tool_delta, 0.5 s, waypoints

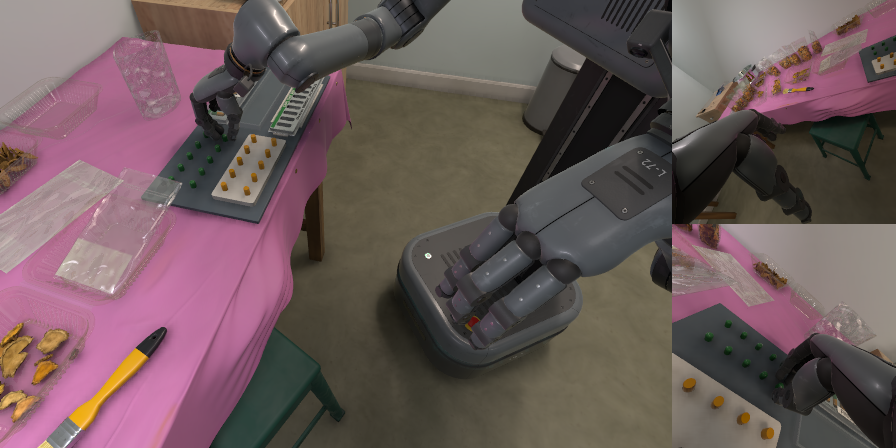R -207 437 567, -1 100 1, -97 -1 25, 13, tips 17 32 123, 25 62 125, 6 61 124, -13 40 67. L 153 270 162, 0 100 0, 93 0 37, 96, tips 17 13 122, 29 -106 123, 6 -107 125, -18 -107 121. Camera 1206, 0 78 62, 100 -1 0

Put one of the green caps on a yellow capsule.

R500500503500500500491t500505500i499495500m500496500r500500500 L500500500
